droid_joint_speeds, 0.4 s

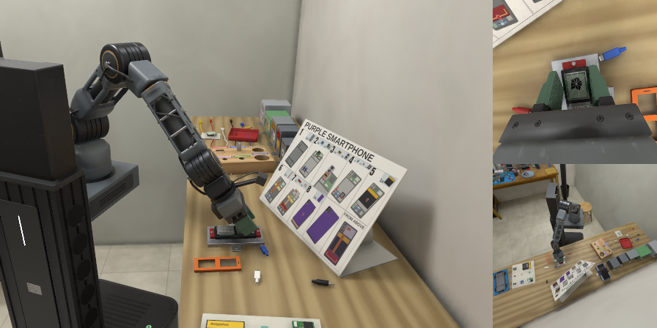R joints 111 41 93 54 30 92, -73 -570 894, 23 -53 -81, -92 -39 0, 41. Torso joints 478. Base. Camera -879 -784 1414, 89 25 -39, 29 -96 5

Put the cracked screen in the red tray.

[0.00, 0.00, 0.00, 0.00, 0.00, 0.00, 0.64, 0.000, 0.000, 0.000, 0.000]
